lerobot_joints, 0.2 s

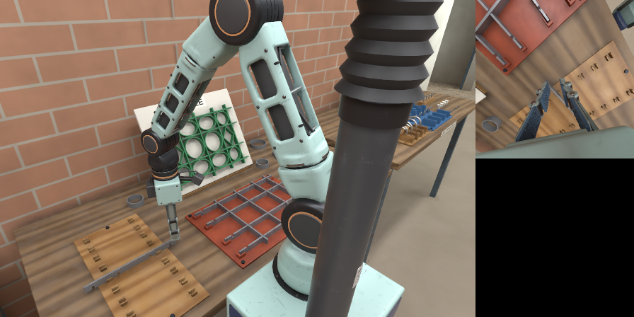R joints -14 21 2 125 -3 35 -47, 402 105 83, 0 -1 -100, -91 41 -1, 27. Torso joints 383. Base. Camera -186 391 650, 66 -59 -48, -67 -75 0
{"j1.pos": -14.5, "j2.pos": 20.7, "j3.pos": 2.1, "j4.pos": 124.7, "j5.pos": -2.7, "j6.pos": 34.7, "j7.pos": -47.0, "grip.pos": 20, "t1.pos": 382.7, "forward.pos": 0.0, "left.pos": 0.0, "turn_left.pos": 0.0}

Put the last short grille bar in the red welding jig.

{"j1.pos": -16.7, "j2.pos": 24.6, "j3.pos": 7.0, "j4.pos": 118.7, "j5.pos": -5.3, "j6.pos": 36.8, "j7.pos": -54.3, "grip.pos": 20, "t1.pos": 382.7, "forward.pos": 0.0, "left.pos": -0.2, "turn_left.pos": 0.0}
